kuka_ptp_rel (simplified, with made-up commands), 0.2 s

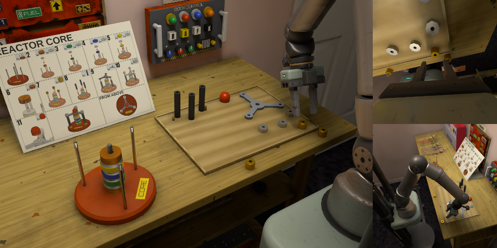R joints 14 25 -9 117 -1 66 -10, 350 -140 925, -46 12 -88, -24 -97 -1, 43. Torso joints 500. Base. Camera -211 582 1479, 70 -42 -58, -51 -86 1

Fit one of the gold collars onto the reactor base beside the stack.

PTP_REL {A1 0.19, A2 0.73, A3 -0.04, A4 0.03, A5 0.04, A6 -0.77, A7 -0.22}
